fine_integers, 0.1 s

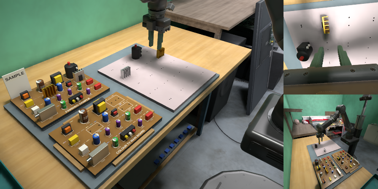R 646 -66 868, -1 0 -100, -100 1 1, 34. Camera 112 680 1291, 50 -62 -60, -77 -64 1
64630,-6598,86837,22053,-22362,-113,3388

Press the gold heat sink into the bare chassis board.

65415,-11006,86086,22025,-22340,-50,3388
